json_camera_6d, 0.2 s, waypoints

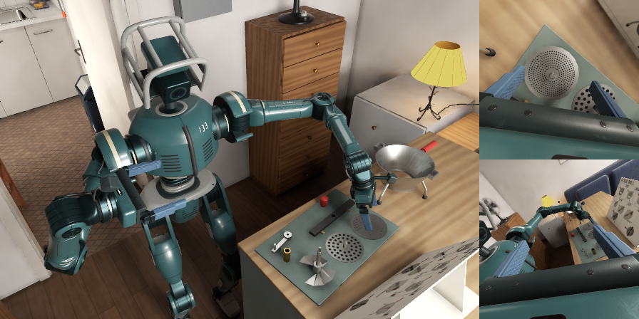R -157 53 796, 80 -27 53, 55 67 -50, 110. L 435 182 1214, 34 83 45, -40 56 -73, 110. Base. Camera 978, -4 -79 -61
{"right": {"position": [-0.157, 0.053, 0.796], "rotation": [0.225, -0.695, -0.683, 0.553, 0.668, -0.498], "gripper": 0.110}, "left": {"position": [0.435, 0.182, 1.214], "rotation": [0.851, -0.072, -0.521, -0.398, 0.558, -0.728], "gripper": 0.110}, "base": [0.000, 0.000, 0.000]}

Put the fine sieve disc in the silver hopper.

{"right": {"position": [-0.157, 0.053, 0.796], "rotation": [0.225, -0.695, -0.683, 0.553, 0.668, -0.498], "gripper": 0.110}, "left": {"position": [0.438, 0.183, 1.222], "rotation": [0.857, -0.081, -0.508, -0.377, 0.572, -0.728], "gripper": 0.110}, "base": [0.000, 0.000, 0.000]}
